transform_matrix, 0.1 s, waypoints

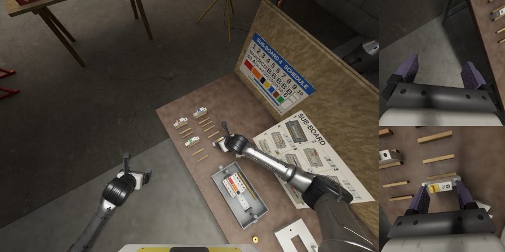R 437 -186 72, 33 19 -93, 50 -87 0, 60. L 264 233 174, 42 -6 -90, -13 -99 0, 94. Base. Head 0 69. Camera 216 0 890, 36 0 -93, 0 -100 0
right matrix: 0.802 0.501 0.326 0.437 0.463 -0.866 0.190 -0.186 0.377 -0.001 -0.926 0.072; gripper: 0.060
left matrix: 0.896 -0.133 0.425 0.264 -0.120 -0.991 -0.058 0.233 0.428 0.001 -0.904 0.174; gripper: 0.094
base: 0.000 0.000 0.000
head: 0.001 1.202

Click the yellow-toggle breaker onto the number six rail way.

right matrix: 0.799 0.501 0.334 0.437 0.459 -0.866 0.199 -0.186 0.388 -0.006 -0.921 0.058; gripper: 0.030
left matrix: 0.895 -0.134 0.426 0.264 -0.121 -0.991 -0.056 0.234 0.429 -0.002 -0.903 0.174
